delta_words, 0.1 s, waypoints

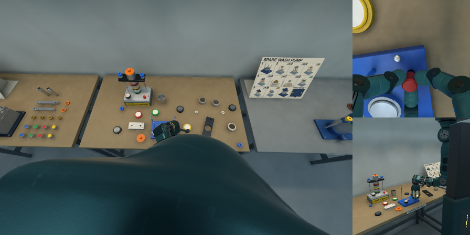R -22 836 296, 2 100 6, -66 6 -75, 13, tips 0 -16 151, 11 7 151, -13 7 151. Base. Camera 885, 0 89 45, 100 0 0

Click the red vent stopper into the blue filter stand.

R down 13 tipaway 0 open 13t500529481i468480473m533480471
